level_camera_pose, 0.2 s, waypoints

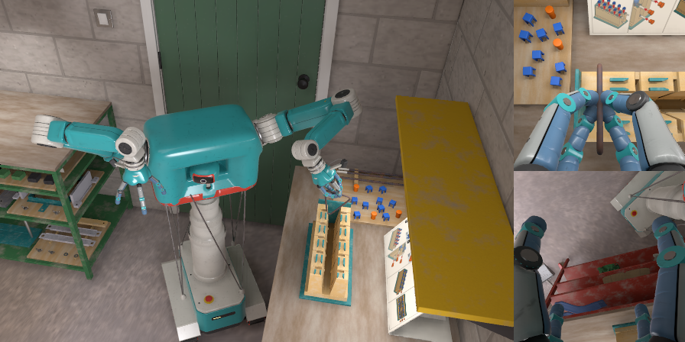R -358 998 1116, 0 100 0, 95 0 33, 126, tips 0 -73 123, 72 0 123, 0 72 123, -72 0 123. L 296 1079 1231, 58 81 -10, 44 -41 -80, 3, tips 0 11 123, 10 0 124, 0 -6 122, -6 0 122. Base. Camera 1287, 1 62 78, 100 -1 0
R410749529500600500595500533126t500500500i500500500m500500500r500500500 L574770558558581490544459420003t500500500i500500500m500500500r500500500 B500500500

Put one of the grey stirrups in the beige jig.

R410750529 L574782558557581490544459420000t500494497i492503496m500505497r506500498 B501500500
